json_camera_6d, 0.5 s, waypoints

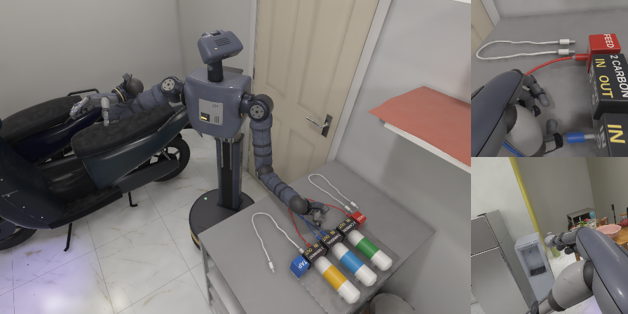R -543 -144 980, -16 92 -36, -93 -26 -25, 96, tips 15 -12 123, 21 106 124, 4 106 125, -13 107 122, -28 104 102. L 394 293 1198, 39 82 42, -52 57 -64, 10, tips 17 -29 106, 18 -65 108, 7 -44 74, -10 -40 65, -22 -40 58. Camera 1058, 1 -74 -67
{"right": {"position": [-0.543, -0.144, 0.980], "rotation": [0.326, -0.298, -0.897, -0.932, -0.263, -0.251], "gripper": 0.096, "thumb": [0.015, -0.012, 0.123], "index": [0.021, 0.106, 0.124], "middle": [0.004, 0.106, 0.125], "ring": [-0.013, 0.107, 0.122], "little": [-0.028, 0.104, 0.102]}, "left": {"position": [0.394, 0.293, 1.198], "rotation": [0.761, -0.032, -0.648, -0.520, 0.568, -0.638], "gripper": 0.010, "thumb": [0.017, -0.029, 0.106], "index": [0.018, -0.065, 0.108], "middle": [0.007, -0.044, 0.074], "ring": [-0.010, -0.040, 0.065], "little": [-0.022, -0.040, 0.058]}}

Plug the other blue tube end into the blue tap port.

{"right": {"position": [-0.543, -0.143, 0.980], "rotation": [0.326, -0.298, -0.897, -0.932, -0.263, -0.250], "gripper": 0.096, "thumb": [0.015, -0.012, 0.123], "index": [0.021, 0.106, 0.124], "middle": [0.004, 0.106, 0.125], "ring": [-0.013, 0.107, 0.122], "little": [-0.028, 0.104, 0.102]}, "left": {"position": [0.397, 0.295, 1.203], "rotation": [0.766, -0.031, -0.642, -0.514, 0.570, -0.641], "gripper": 0.010, "thumb": [0.017, -0.029, 0.106], "index": [0.017, -0.064, 0.107], "middle": [0.007, -0.044, 0.074], "ring": [-0.010, -0.040, 0.065], "little": [-0.021, -0.040, 0.059]}}
